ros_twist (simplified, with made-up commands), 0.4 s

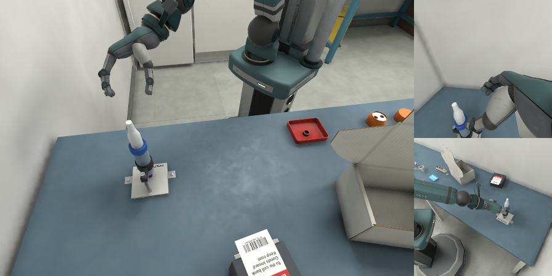R 654 75 257, 48 56 -68, 76 -65 0, 70, tips 15 4 124, 21 89 126, 4 89 125. Base. Camera 793 480 576, -43 -46 -78, -74 68 0

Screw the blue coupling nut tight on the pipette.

twist: {linear: {x: -0.007, y: -0.009, z: 0.023}, angular: {x: 0.00, y: -0.01, z: -0.02}}
gripper: {position: 0.070}
thumb: {thumb_x: 0.000, thumb_y: 0.000, thumb_z: 0.000}
index: {index_x: 0.000, index_y: 0.000, index_z: 0.000}
middle: {middle_x: 0.000, middle_y: 0.000, middle_z: 0.000}
cmd_vel: {linear: {x: 0.000, y: 0.000}, angular: {z: 0.000}}
